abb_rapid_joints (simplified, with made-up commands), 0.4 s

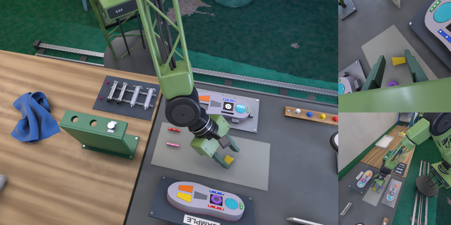R joints 7 46 102 107 26 46, 1015 -12 44, 63 35 -70, 48 -88 -1, 49. Torso joints 570. Base. Camera 1100 -223 723, -41 15 -90, 45 89 -5
MoveAbsJ [6.8,45.7,102.4,106.7,25.9,45.7], v10, fine, tool0;
g_MoveTo 49.0;
Set_torso [570.2];
Set_base [0.0,0.0,0.0];

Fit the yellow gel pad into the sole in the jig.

MoveAbsJ [7.4,46.2,102.3,108.1,28.2,42.3], v20, fine, tool0;
Set_base [0.1,0.0,0.0];
